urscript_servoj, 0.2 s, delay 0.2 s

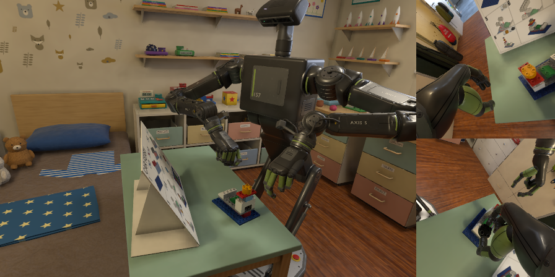R joints 56 35 -78 119 71 -59 -18, 322 7 127, 4 2 -100, -9 100 2, 15, tips 17 26 107, 17 67 107, 6 45 63, -10 43 56, -22 41 51. L joints 48 76 -68 138 38 -64 61, 375 251 158, -1 0 -100, -99 15 1, 30, tips 15 -24 124, 23 -69 125, 7 -70 126, -10 -40 66, -22 -39 59. Torso joints 410. Base. Camera 977 558 553, -66 -67 -35, -72 69 4
servoj([0.9765, 0.6107, -1.3547, 2.0785, 1.2404, -1.0238, -0.3182]) # right
rq_move(214) # right
set_thumb([0.017, 0.026, 0.107]) # right
set_index([0.017, 0.067, 0.107]) # right
set_middle([0.006, 0.045, 0.063]) # right
set_ring([-0.010, 0.043, 0.056]) # right
set_little([-0.022, 0.041, 0.051]) # right
servoj([0.8319, 1.3334, -1.1810, 2.4020, 0.6611, -1.1091, 1.0628]) # left
rq_move(174) # left
set_thumb([0.015, -0.024, 0.124]) # left
set_index([0.023, -0.069, 0.125]) # left
set_middle([0.007, -0.070, 0.126]) # left
set_ring([-0.010, -0.040, 0.066]) # left
set_little([-0.022, -0.039, 0.059]) # left
set_torso([0.410])
set_base([0.000, 0.000, 0.0000])

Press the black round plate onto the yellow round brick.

servoj([1.0222, 0.2841, -1.3563, 1.8882, 0.9850, -1.0886, 0.0526]) # right
rq_move(254) # right
set_thumb([0.017, 0.032, 0.105]) # right
set_index([0.018, 0.059, 0.105]) # right
set_ring([-0.010, 0.044, 0.055]) # right
set_little([-0.021, 0.041, 0.051]) # right
servoj([0.8316, 1.3344, -1.1809, 2.4034, 0.6607, -1.1085, 1.0639]) # left
set_thumb([0.014, -0.024, 0.125]) # left
set_little([-0.022, -0.039, 0.058]) # left
set_base([0.000, 0.000, -0.0002])
